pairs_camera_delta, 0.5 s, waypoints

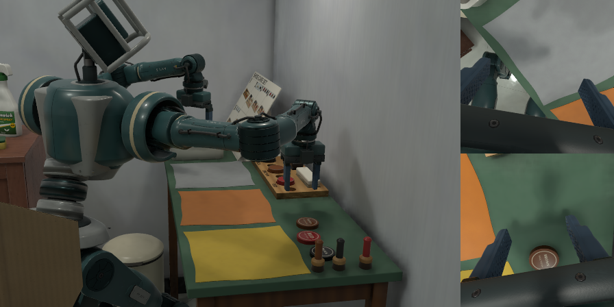R 195 88 1469, -1 95 30, 98 -4 17, 69. L -121 -87 1760, -1 96 29, 82 17 -54, 110. Base. Camera 584, 1 -96 -29

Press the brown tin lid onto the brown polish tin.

R: position x=+8 y=+52 z=-87 rotation rx=-0.1 ry=+0.0 rz=+0.1 | L: position x=+0 y=+0 z=+0 | base forward=+0 left=+0 turn_left=+0.0
